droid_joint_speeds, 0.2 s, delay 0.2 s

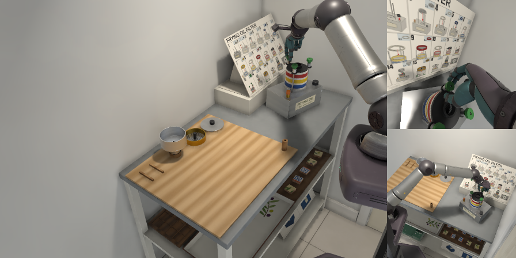R joints 47 58 -24 55 18 35 4, 447 -617 1108, -1 2 -100, 35 -94 -3, 31, tips 15 24 124, 24 70 125, 6 70 125, -10 40 66, -22 39 59. Torso joints 835. Base. Camera 198 854 1769, 39 -71 -59, -90 -42 -8

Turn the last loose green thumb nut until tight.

[0.45, 0.56, 0.68, -1.06, 0.16, 1.27, -1.82, 0.68, 0.000, 0.000, 0.000, 0.000, 0.000, 0.000, 0.000, 0.000, 0.000, 0.000, 0.000, 0.000, 0.000, 0.000, 0.000, 0.002, 0.000, 0.000, 0.00]
